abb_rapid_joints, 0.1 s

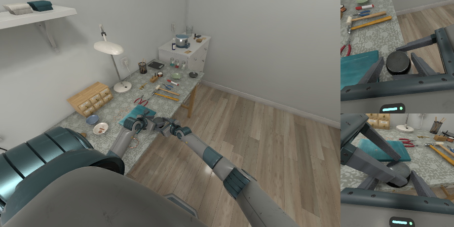R joints 39 -9 -78 62 -125 19 -21, 533 390 19, 22 87 -44, 97 -24 0, 89. L joints -12 17 15 120 -152 62 -9, 534 394 41, 76 -5 -65, -7 -100 0, 89. Torso joints 761. Camera 121 43 733, 56 34 -76, 52 -86 0
T_ROB_R: MoveAbsJ [39.4,-9.3,-78.2,61.6,-124.7,18.7,-20.6], vmax, fine, tool0;
T_ROB_R: g_MoveTo 89.2;
T_ROB_L: MoveAbsJ [-12.5,16.6,15.2,120.3,-152.3,61.8,-9.2], vmax, fine, tool0;
T_ROB_L: g_MoveTo 88.5;
Set_torso [760.6];

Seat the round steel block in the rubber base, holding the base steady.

T_ROB_R: MoveAbsJ [39.4,-9.3,-78.2,61.8,-124.6,18.8,-20.5], vmax, fine, tool0;
T_ROB_R: g_MoveTo 88.0;
